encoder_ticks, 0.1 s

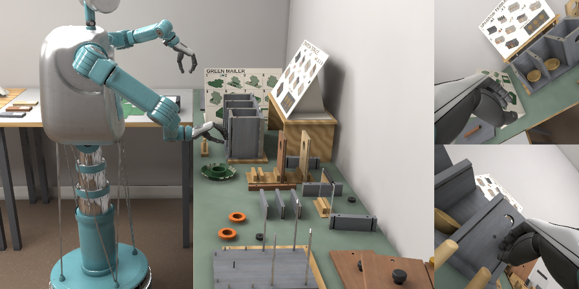R joints 61 14 -114 80 -31 -91 123, 559 -83 84, 79 -12 -61, 60 -9 80, 9, tips 15 38 125, 24 56 126, 7 66 129. L joints 69 70 -52 125 62 -82 50, 459 308 302, 0 0 -100, -100 0 0, 22, tips 15 -28 125, 21 -65 126, 4 -65 126. Torso joints 379. Base. Camera 158 -1919 788, 19 91 -36, 98 -19 2
2741,2204,749,2958,1695,1007,3447,9,15,38,125,24,56,126,7,66,129,2830,2846,1453,3470,2751,1114,2618,22,15,-28,125,21,-65,126,4,-65,126,379,0,0,2048

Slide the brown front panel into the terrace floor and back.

2741,2204,749,2958,1695,1007,3447,4,15,37,125,23,56,126,6,56,125,2830,2846,1453,3470,2751,1114,2618,22,15,-28,125,21,-65,126,4,-65,126,379,0,0,2048
